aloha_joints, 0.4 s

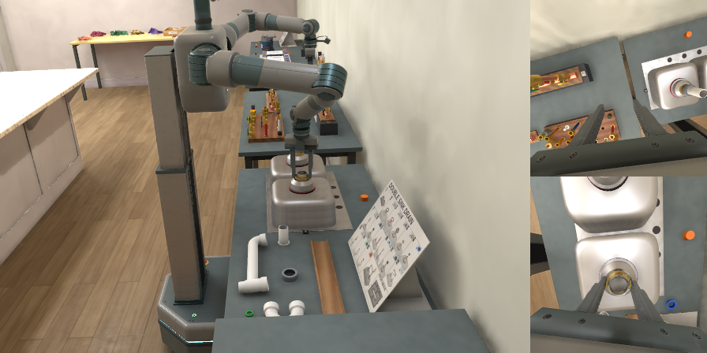R joints 88 22 -129 124 -117 59 -146, 412 -101 184, 0 0 -100, 97 -24 0, 55. L joints 117 75 -119 109 95 -85 -155, 505 500 427, 0 0 -100, -11 -99 0, 67. Torso joints 849. Base. Camera 278 -1848 984, -1 91 -42, 100 -1 -4
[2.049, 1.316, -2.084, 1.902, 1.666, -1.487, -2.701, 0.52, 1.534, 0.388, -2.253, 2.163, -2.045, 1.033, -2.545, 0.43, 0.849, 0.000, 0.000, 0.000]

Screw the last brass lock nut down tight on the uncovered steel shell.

[2.049, 1.317, -2.084, 1.902, 1.665, -1.486, -2.702, 0.52, 1.399, 0.466, -2.074, 2.160, -2.054, 1.200, -1.669, 0.35, 0.850, 0.000, 0.000, 0.000]
